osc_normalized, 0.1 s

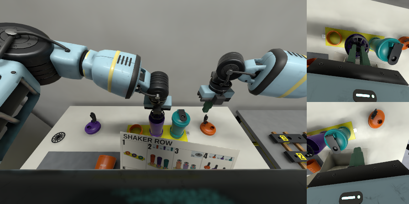R 407 -240 259, 0 1 -100, 1 -100 -1, 0. L 427 -21 217, 27 -2 -96, -8 -100 0, 12. Base. Camera 100 0 616, 71 0 -71, 0 -100 0

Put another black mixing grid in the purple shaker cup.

[0.000, 0.000, 0.000, 0.000, 0.000, 0.000, 1.00, 0.004, 0.001, -0.081, 0.000, 0.000, 0.000, 1.00, 0.000, 0.000, 0.000]
